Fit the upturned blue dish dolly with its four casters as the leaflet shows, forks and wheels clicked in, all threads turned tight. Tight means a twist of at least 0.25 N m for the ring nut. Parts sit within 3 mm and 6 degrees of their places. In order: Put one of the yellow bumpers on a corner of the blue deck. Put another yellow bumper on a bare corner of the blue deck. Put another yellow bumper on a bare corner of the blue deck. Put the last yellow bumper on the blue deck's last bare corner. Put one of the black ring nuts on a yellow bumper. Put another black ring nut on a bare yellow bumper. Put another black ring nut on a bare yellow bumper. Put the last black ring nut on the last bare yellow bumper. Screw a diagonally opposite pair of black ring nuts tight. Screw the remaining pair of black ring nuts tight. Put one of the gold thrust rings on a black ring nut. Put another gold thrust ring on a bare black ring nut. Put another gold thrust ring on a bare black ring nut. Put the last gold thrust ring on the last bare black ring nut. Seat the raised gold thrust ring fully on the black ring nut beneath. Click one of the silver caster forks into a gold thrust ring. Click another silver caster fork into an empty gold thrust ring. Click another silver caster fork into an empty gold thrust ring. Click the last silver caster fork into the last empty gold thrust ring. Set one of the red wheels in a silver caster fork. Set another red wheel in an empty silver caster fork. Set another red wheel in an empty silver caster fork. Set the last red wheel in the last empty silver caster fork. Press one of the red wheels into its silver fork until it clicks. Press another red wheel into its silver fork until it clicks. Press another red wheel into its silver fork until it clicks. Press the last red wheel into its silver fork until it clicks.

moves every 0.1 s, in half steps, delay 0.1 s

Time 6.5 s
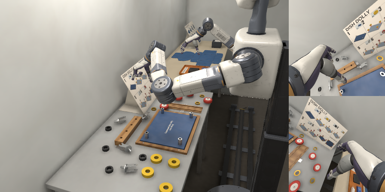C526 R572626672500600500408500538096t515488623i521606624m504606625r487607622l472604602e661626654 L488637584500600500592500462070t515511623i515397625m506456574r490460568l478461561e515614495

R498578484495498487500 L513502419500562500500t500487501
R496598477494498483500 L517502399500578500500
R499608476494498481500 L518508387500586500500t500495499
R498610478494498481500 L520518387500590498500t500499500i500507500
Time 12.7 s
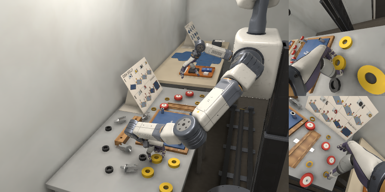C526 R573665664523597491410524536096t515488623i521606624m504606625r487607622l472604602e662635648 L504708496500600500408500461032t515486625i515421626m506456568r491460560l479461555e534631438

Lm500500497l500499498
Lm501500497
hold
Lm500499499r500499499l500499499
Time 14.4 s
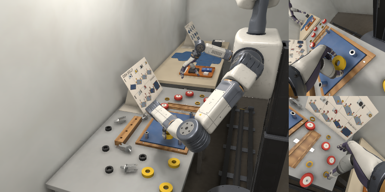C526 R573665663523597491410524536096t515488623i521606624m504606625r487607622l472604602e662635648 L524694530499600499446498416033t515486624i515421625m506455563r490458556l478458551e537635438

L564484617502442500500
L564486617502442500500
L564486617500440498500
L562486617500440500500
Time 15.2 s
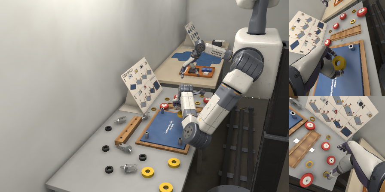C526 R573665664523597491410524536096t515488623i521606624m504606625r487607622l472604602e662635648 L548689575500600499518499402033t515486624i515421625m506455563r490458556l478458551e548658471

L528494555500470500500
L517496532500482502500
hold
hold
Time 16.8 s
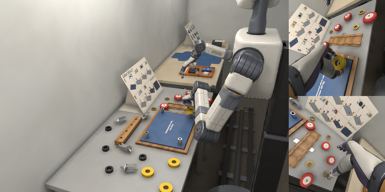C526 R573665664523597491410524536096t515488623i521606624m504606625r487607622l472604602e662635648 L563693588500600499539499408033t516486624i515421625m506455563r490457556l478458551e562665486

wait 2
L500502500
L500506500t499487499
L500510498
L500512498
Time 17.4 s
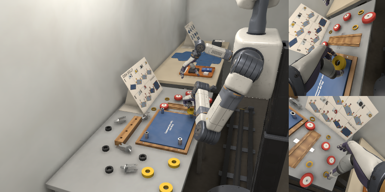C526 R573665664523597491410524536096t515488623i521606624m504606625r487607622l472604602e662635648 L564694588500600499539499408033t516486624i515421625m506455563r490457556l478458551e563665486

L500514500
L500514500
L500496500
hold
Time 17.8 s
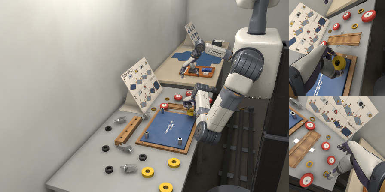C526 R573665664523597491410524536096t515488623i521606624m504606625r487607622l472604602e662635648 L564696588500600499539499408033t515487624i515421625m506455563r490457556l478458551e563665485

hold
hold
hold
hold
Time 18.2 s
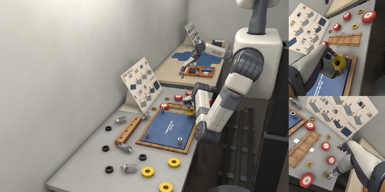C526 R573665663523597491410524536096t515488623i521606624m504606625r487607622l472604602e662635648 L564695588500600499539499408033t515487624i515421625m506455563r490457556l478458551e563665485

L500502500
L500506500
L500510498
L500512498
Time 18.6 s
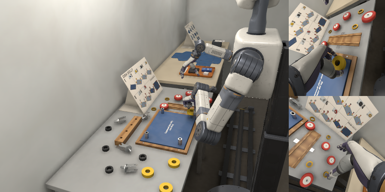C526 R573665664523597491410524536096t515488623i521606624m504606625r487607622l472604602e662635648 L564695588500600499539499408033t515487624i515421625m506455563r490457556l478458551e563665485

L500512500
L500512500
L500512500
L500512500
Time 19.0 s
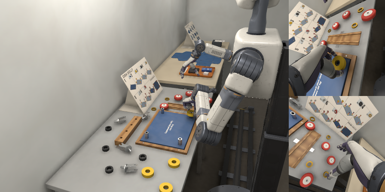C526 R573665664523597491410524536096t515488623i521606624m504606625r487607622l472604602e662635648 L564697588500600499539499408033t515487624i515421625m506455563r490457556l478458551e564666484

L500512500
L500512500
L500512500
L500512500
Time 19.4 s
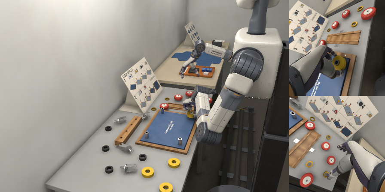C526 R573665664523597491410524536096t515488623i521606624m504606625r487607622l472604602e662635648 L564700588500600499539499408033t515487624i515421625m506455563r490457556l478458551e564666484

L500510500
L500510500
L500510500
hold
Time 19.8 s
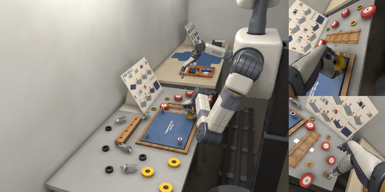C526 R573665664523597491410524536096t515488623i521606624m504606625r487607622l472604602e662635648 L564702588500600499539499408034t515487624i515421625m506455563r490457556l478458551e565666484

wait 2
Lt501492499i501508499
Lt500499500i500501500
Lt500502500i500498500
Lt500504500i500496500
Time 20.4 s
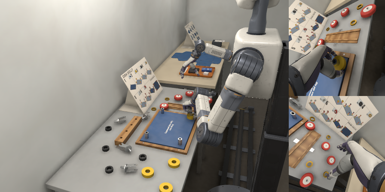C526 R573665664523597491410524536096t515488623i521606624m504606625r487607622l472604602e662635648 L564703588500600499539499408035t515487624i515420625m506455563r490457556l478458551e565666483

Lt500507500i500493500m500500502r500501501l500501501
Lt500507500i500493500m500501505r500500503l501503503
Lt500504500m500500506r500501504l500501504
Li500499500m500500506r500503504l501502504
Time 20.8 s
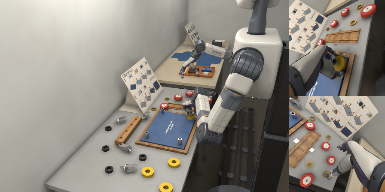C526 R573665664523597491410524536096t515488623i521606624m504606625r487607622l472604602e662635648 L564703588500600499539499408045t515494624i515413625m506456566r490457558l478460552e565666483

Lm500500506r500502506l501501505
Lm500501505l501501504
Lr500500504l500500503
hold
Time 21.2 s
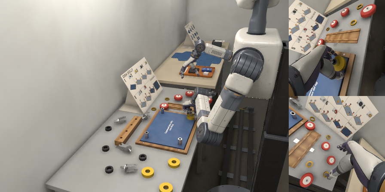C526 R573665664523597491410524536096t515488623i521606624m504606625r487607622l472604602e662635648 L564703588500600499539499408045t515495624i515412625m506456573r490460564l479461558e565666483

L500488500r500500502l500500501
L500460498
L495436485500492500500
L483434450500472500500
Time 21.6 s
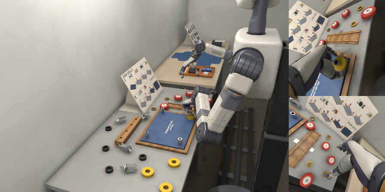C526 R573665664523597491410524536096t515488623i521606624m504606625r487607622l472604602e662635648 L564698587500600499539499408045t515495624i515413625m506457574r490460566l479461559e564666484

L471448412500452498500e520508446
L464464388500440498500e532510427
L460474379500436500500e538506424
L461482377498434500500e542504426
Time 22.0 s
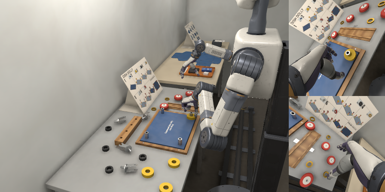C526 R573665663523597491410524536096t515488623i521606624m504606625r487607622l472604602e662635648 L557688568501600500569500427045t515495624i515413625m506457574r490460566l479461559e569667472

L459486377498432500500e544500428
L459490377498432500500e543498432
L459492375498432502500e543494432
L459498375498432502500e541492436
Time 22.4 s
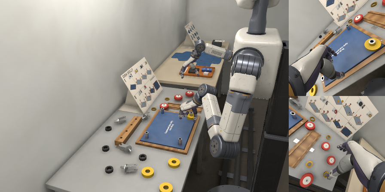C526 R573665664523597491410524536096t515488623i521606624m504606625r487607622l472604602e662635648 L550686548501600500591499459045t515495624i515413625m506457574r490460566l479461559e575667461

L459504375498432502500e541488438
L459510375498430500500e540486440
L459514377498432500500e540482444
L459518377498432500500e540482448
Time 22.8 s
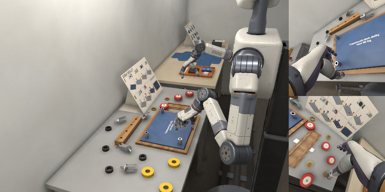C526 R573665663523597491410524536096t515488623i521606624m504606625r487607622l472604602e662635648 L542686525501600501600499502045t515495624i515413625m506457574r490460566l479461559e583665449

L459524377498432502500e539482452
L461528377498434502500e536482460
L462530383498436500500e534484467
L467528394498442500500e529488477
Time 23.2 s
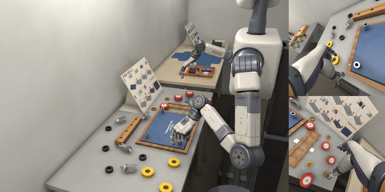C526 R573665663523597491410524536096t515488623i521606624m504606625r487607622l472604602e662635648 L534690502500600501590499544045t515495624i515413625m506457574r490460566l479461559e590662440

L473524415498452500500
L479518435498464502500
L484512456500476500500
L492506477500488500500
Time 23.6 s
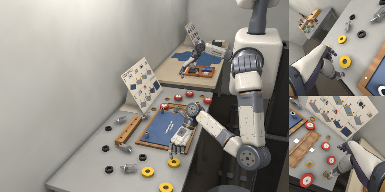C526 R573665663523597491410524536096t515488623i521606624m504606625r487607622l472604602e662635648 L529695486500600500573499569045t515495624i515413625m506457574r490460566l479461559e595660436

hold
hold
L500500500
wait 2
L489522509500500502500
L482542516
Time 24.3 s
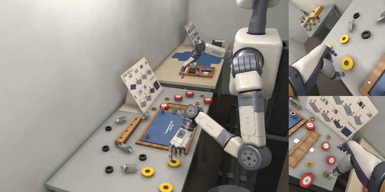C526 R573665664523597491410524536096t515488623i521606624m504606625r487607622l472604602e662635648 L529695484501600500570499571045t515495624i515413625m506457574r490460566l479461559e596660436

L482554516
L489548511e495506512
L496538504
L498528500
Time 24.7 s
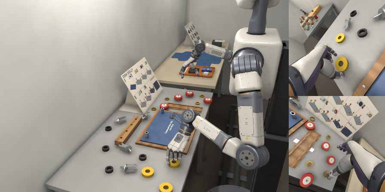C526 R573665664523597491410524536096t515488623i521606624m504606625r487607622l472604602e662635648 L526705487500600500570500571045t515495624i515413625m506457574r490460566l479461559e595661439

L500514500
hold
hold
L500500500498500500500
